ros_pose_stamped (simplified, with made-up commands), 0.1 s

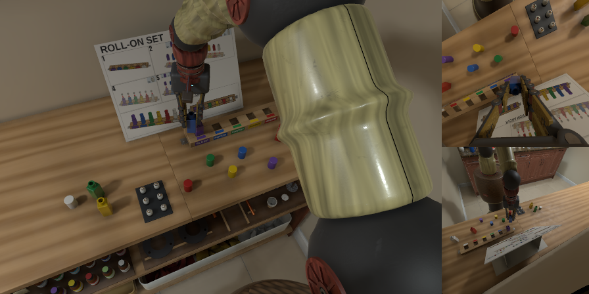R 517 397 144, -1 1 -100, -34 94 1, 25. Base. Camera 11 172 796, 55 14 -82, 33 -94 6
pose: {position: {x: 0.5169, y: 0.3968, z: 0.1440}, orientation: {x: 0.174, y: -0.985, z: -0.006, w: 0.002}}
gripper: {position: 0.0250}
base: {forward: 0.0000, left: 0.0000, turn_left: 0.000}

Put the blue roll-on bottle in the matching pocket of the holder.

pose: {position: {x: 0.5627, y: 0.3697, z: 0.1569}, orientation: {x: 0.246, y: -0.969, z: -0.002, w: 0.002}}
gripper: {position: 0.0152}
base: {forward: 0.0001, left: 0.0000, turn_left: 0.000}
